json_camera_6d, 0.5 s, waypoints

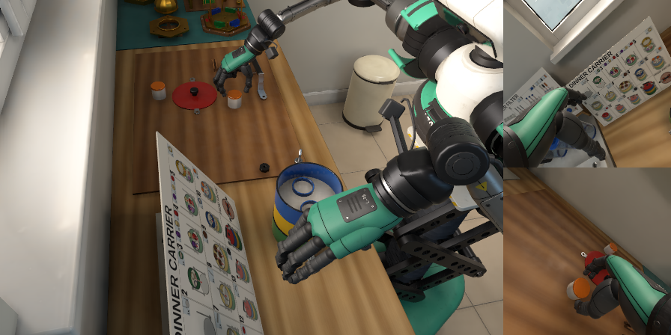R -50 -233 1209, -2 68 73, -98 12 -13, 53, tips 15 13 124, 23 81 125, 6 81 125, -10 40 66, -21 39 60. L 101 114 557, -2 67 74, 98 -12 14, 96, tips 15 12 123, 21 -106 124, 4 -106 125, -13 -107 122, -28 -104 102. Base. Camera 802, 2 -67 -74
{"right": {"position": [-0.050, -0.233, 1.209], "rotation": [0.178, 0.724, -0.667, -0.984, 0.118, -0.135], "gripper": 0.053, "thumb": [0.015, 0.013, 0.124], "index": [0.023, 0.081, 0.125], "middle": [0.006, 0.081, 0.125], "ring": [-0.010, 0.040, 0.066], "little": [-0.021, 0.039, 0.060]}, "left": {"position": [0.101, 0.114, 0.557], "rotation": [-0.184, -0.731, 0.657, 0.983, -0.121, 0.140], "gripper": 0.096, "thumb": [0.015, 0.012, 0.123], "index": [0.021, -0.106, 0.124], "middle": [0.004, -0.106, 0.125], "ring": [-0.013, -0.107, 0.122], "little": [-0.028, -0.104, 0.102]}, "base": [0.000, 0.000, 0.000]}

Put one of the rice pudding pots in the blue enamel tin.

{"right": {"position": [-0.051, -0.218, 1.224], "rotation": [0.179, 0.723, -0.667, -0.984, 0.118, -0.136], "gripper": 0.053, "thumb": [0.015, 0.012, 0.124], "index": [0.023, 0.081, 0.125], "middle": [0.006, 0.081, 0.125], "ring": [-0.010, 0.040, 0.066], "little": [-0.021, 0.039, 0.060]}, "left": {"position": [0.101, 0.114, 0.557], "rotation": [-0.184, -0.731, 0.657, 0.983, -0.121, 0.140], "gripper": 0.096, "thumb": [0.015, 0.012, 0.123], "index": [0.021, -0.106, 0.124], "middle": [0.004, -0.106, 0.125], "ring": [-0.013, -0.107, 0.122], "little": [-0.028, -0.104, 0.102]}, "base": [0.000, 0.000, 0.000]}
